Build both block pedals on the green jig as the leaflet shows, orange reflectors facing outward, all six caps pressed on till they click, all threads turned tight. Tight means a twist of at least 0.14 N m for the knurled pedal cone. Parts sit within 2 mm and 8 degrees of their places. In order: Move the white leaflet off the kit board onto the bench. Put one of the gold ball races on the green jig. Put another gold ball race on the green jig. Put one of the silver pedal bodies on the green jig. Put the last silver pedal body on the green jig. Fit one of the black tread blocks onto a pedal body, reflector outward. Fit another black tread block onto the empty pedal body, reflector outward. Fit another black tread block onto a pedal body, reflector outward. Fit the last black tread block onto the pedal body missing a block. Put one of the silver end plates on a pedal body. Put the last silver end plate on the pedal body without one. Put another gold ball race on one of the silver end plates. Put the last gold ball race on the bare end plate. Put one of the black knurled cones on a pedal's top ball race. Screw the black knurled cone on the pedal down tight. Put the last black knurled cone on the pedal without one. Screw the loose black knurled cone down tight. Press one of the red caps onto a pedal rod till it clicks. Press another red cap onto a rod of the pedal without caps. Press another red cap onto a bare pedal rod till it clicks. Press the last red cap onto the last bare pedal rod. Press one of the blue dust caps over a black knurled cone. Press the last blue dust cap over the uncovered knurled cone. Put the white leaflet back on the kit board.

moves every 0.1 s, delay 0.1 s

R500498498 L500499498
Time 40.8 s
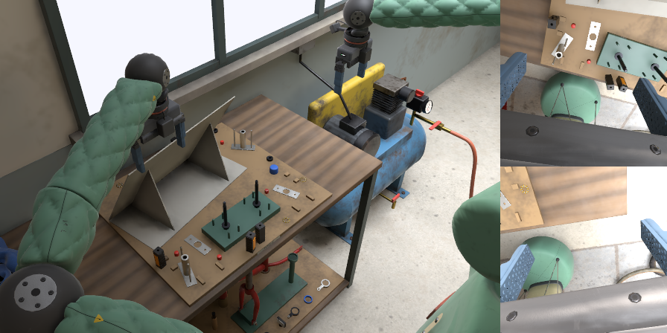C542 R569687551500600500567500575110e686615505 L446681462500600500567500575110e430641337

R500496498 L500496499
R500491499e492492504 L500491499e501496507
R501484499e492485504 L501485498e500489506
R501477498e492478503 L501478498e500483506
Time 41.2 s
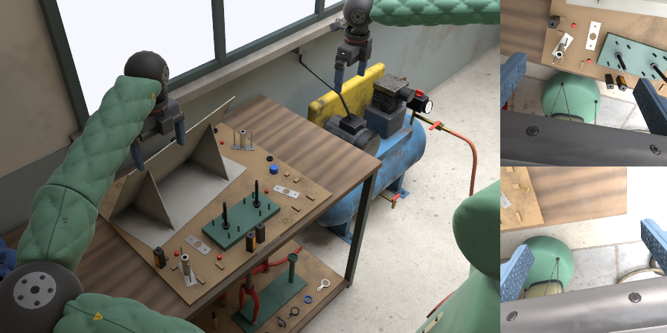C542 R569685552500600500567500575110e686614505 L446679462500600500567500575110e430640337

R501473497e491477503 L501474498e501481507
R500471498e491476503 L500471498e502479507
R500473499e491476503 L500473499e501480507
R500476499e491477504 L500477499e501482507
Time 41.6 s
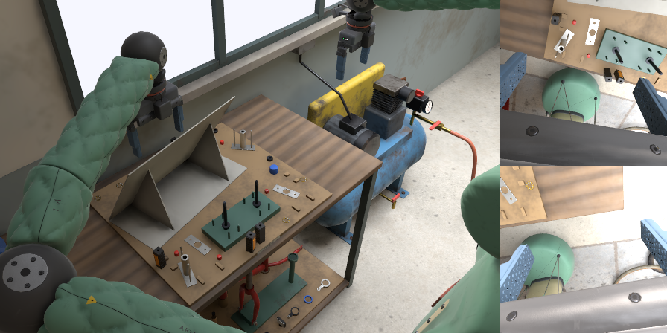C542 R569674551500600500567500575110e687605504 L446668462500600500567500575110e430631337

R500478499e491478504 L500479499e501482507
R500479498e491478504 L500479498e501483506
R500477498e491477503 L500477498e501482507
R500477498e491478504 L500478498e501483507
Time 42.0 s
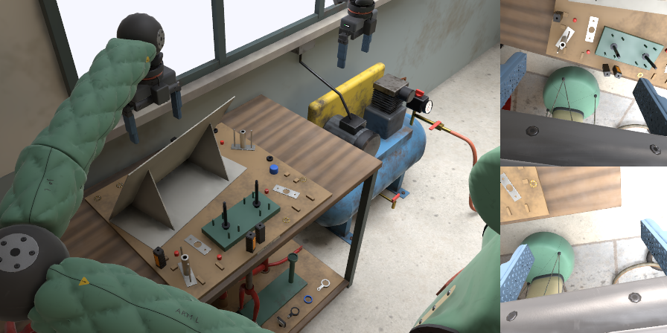C542 R569665551500600500567500575110e686596504 L446659462500600500567500575110e430622337

R501477498e491479504 L500478498e501483507
R501478498e491479504 L500478498e501483507
R500478498e491478504 L500478498e501483507
R500483498e491480505 L501483498e500485507
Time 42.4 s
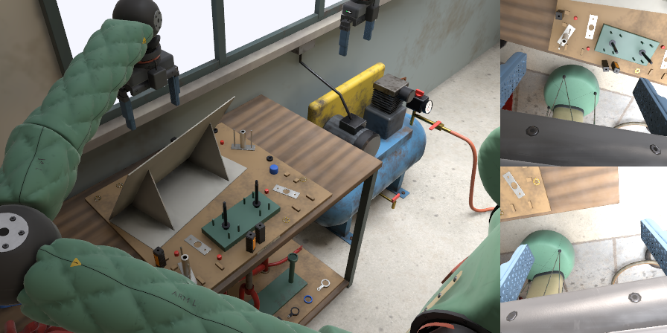C542 R569656551500600500567500575110e687587504 L446650462500600500567500575110e430612337

R500488499e491485505 L500489499e500490507
L500495499
hold
hold
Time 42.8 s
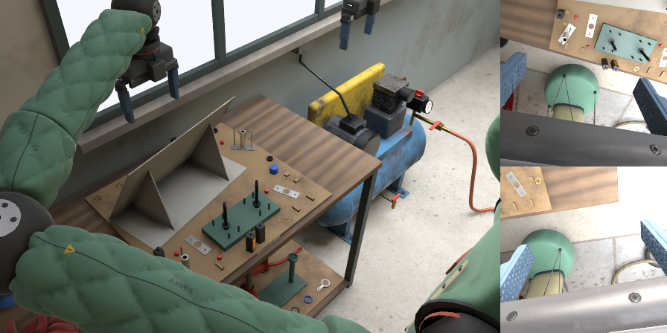C542 R569653552500600500567500575110e686581505 L446647462500600500567500575110e430607337

hold
R501497497
hold
hold
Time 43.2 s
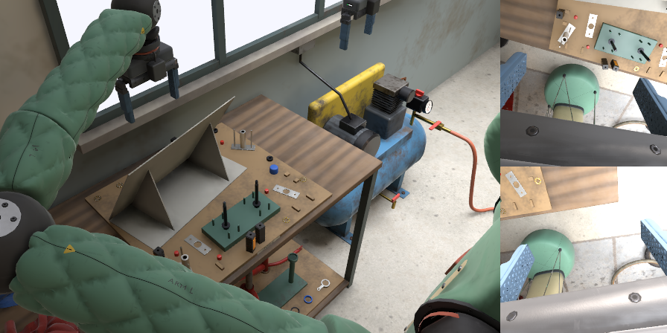C542 R569653551500600500567500575110e687581505 L446646462500600500567500575110e430607337

R501497499
R502497500500501501500
R503496500 L500499498
R504496501501501501500
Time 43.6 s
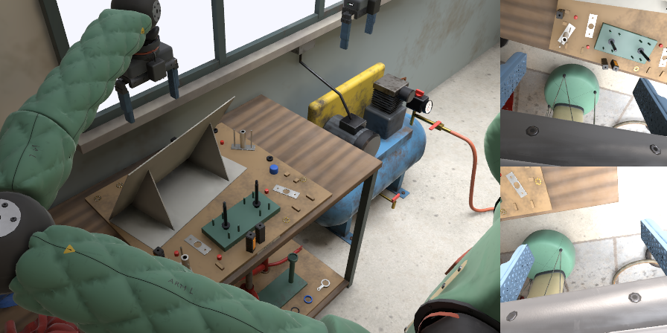C542 R569652552499600500567501574110e687581505 L446646462500600500567500575110e430607337

R505495501501501502500
R506495501500501502500e499500501
R507495502500501502500e499499500
R507494502501502502500e500501501
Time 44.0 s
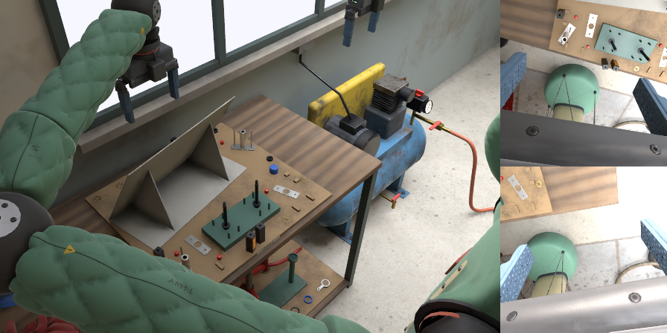C542 R572651553496600500568502573110e691583504 L446646462500600500567500575110e430607337

R508494502501502503500e502503501
R508494503500502504500e503503500
R509494503500502504500
R510493504501503504500
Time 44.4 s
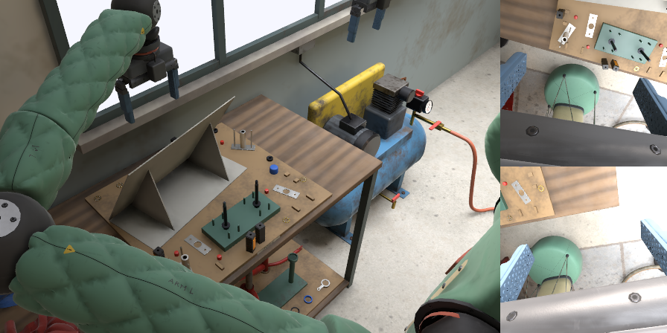C542 R574650555492600501570505571110e695584503 L446646462500600500567500575110e430607337

R510493504501503504500e505505500
R510494504500502504500e504504500
R510493503500502504500e505505500
R511493504500503505500e507507500
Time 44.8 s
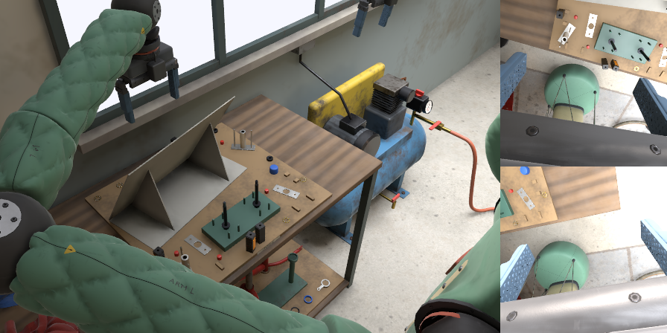C542 R578648558485599502572510569110e701588501 L446646462500600500567500575110e430607337

R511494504500503505500e509509499
R511494504501503506500e508511500
R511495504501503506500e509511499
R510494504500503506500e508511500
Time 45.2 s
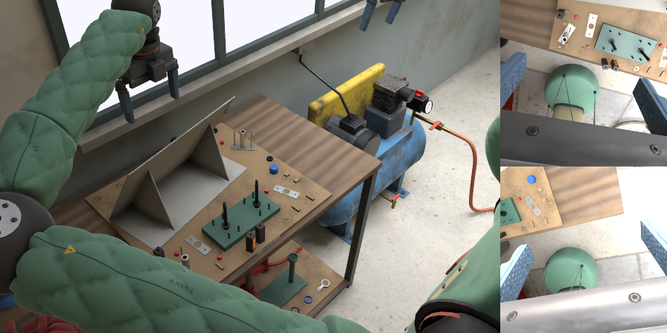C542 R583646560477597503574515565110e708594500 L446646462500600500567500575110e430607337

R510495504500503506500e508512500
R509496503500503507500e509514500
R508496503500502507500e507514501
R508496503500502507500e507515501
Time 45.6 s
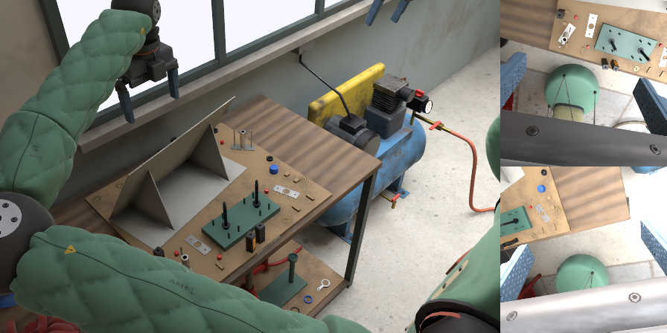C542 R587645562468595503575523562110e714601498 L446646462500600500567500575110e430607337

R507496503500503508500e507517501
R506497503499503508500e506518502
R504497503499502508500e505518503
R503497502500501508500e504518503
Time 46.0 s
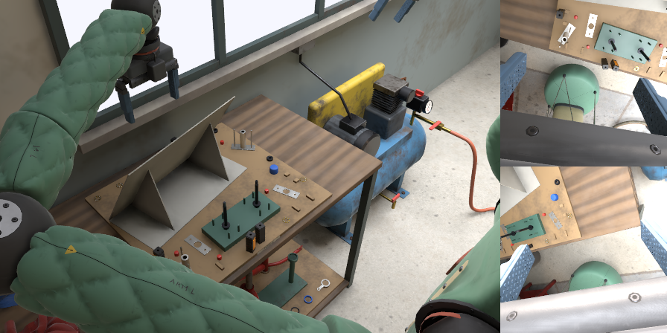C542 R589644565457590504574533559110e720610498 L446646462500600500567500575110e430607337

R501497501500501508500
R500497500499502508500
R498498500499501508500e501518504
R497498499500501509500
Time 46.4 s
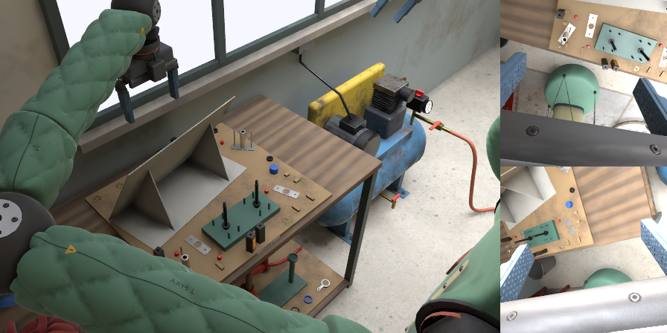C542 R589643566447585503570542557110e723620498 L446646462500600500567500575110e429607337

R495497498500500509500
R492496497499500509500e495528510
R489496498499500509500e491535514
R487496498499499509500e490540515
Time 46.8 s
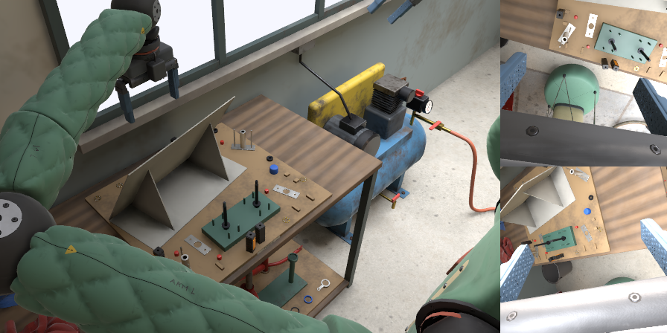C542 R585642567436577502564552556110e725628498 L446646462500600500567500575110e429607337

R485494497500499509500e488541516
R483494496499499508500
R480496495498499508500
R478500495497500507500e480543520
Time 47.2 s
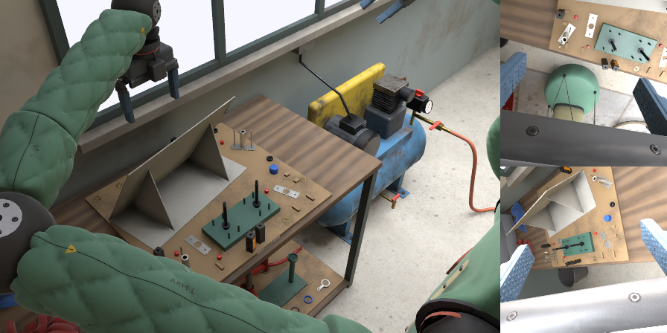C542 R578640566427568500557560556110e722638502 L446646462500600500567500575110e429607337

R477505494495501505500e479538518
R475511493492502503500e475535519
R473518492489503501500e471535520
R471521491488504500500e470530519
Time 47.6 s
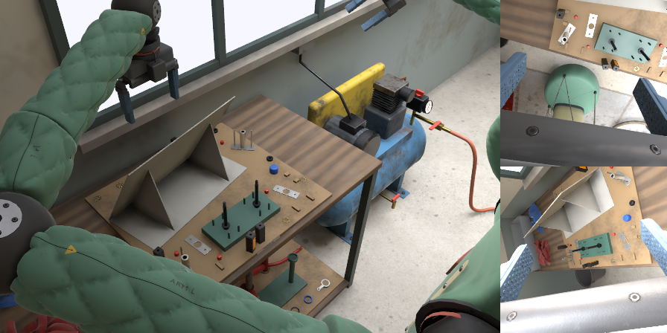C542 R568645565423564496554569548110e715650508 L446646462500600500567500575110e429607337

R469523490488504499500e470525518
R467521488489504498500e468522518
R466519486489504497500e465519519
R464518484489503496500e465517518
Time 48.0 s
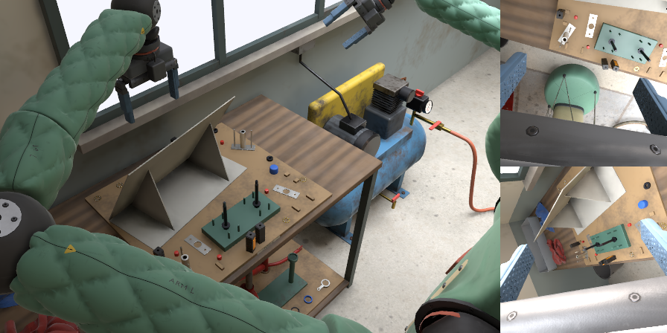C542 R552656560425565488559575530110e702660515 L446646462500600500567500575110e430607337

R463516482490503496500e463514518
R463514481491503495500e463510517
R464512481492502495500e464507516
R464510480493502495500e462503516
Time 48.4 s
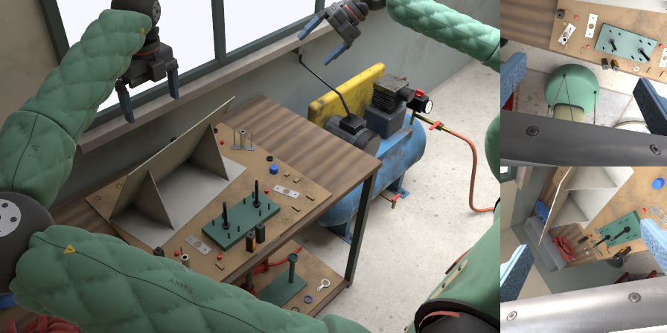C542 R538662553428567482565574518110e692663520 L446646462500600500567500575110e429607337

R463509478493503494500e462503515
R464508477494503494500e462501514
R465507477495502494500e462499513
R466506476495502494500e460494513
